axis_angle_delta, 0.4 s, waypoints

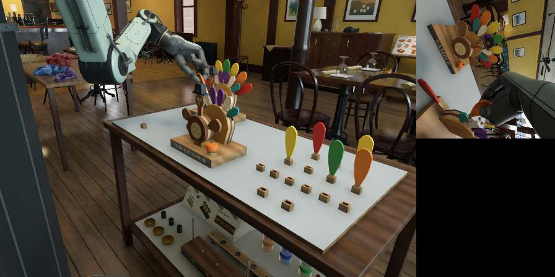R 315 479 236, 45 -51 -74, 75 66 0, 1, tips 19 49 147, 30 69 150, 8 69 150, -13 51 67. Base. Camera 370 -538 420, -2 93 -38, 100 2 1

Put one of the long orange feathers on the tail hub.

position: 0.0 -0.2 -0.1; rotation: -0.47 -0.88 -0.01 0.7; gripper: 0.0; thumb: 0.1 1.5 -0.6; index: -0.1 -0.9 -0.3; middle: 0.0 -0.9 -0.4; ring: 0.0 0.0 0.0
base: 0.0 0.0 0.0
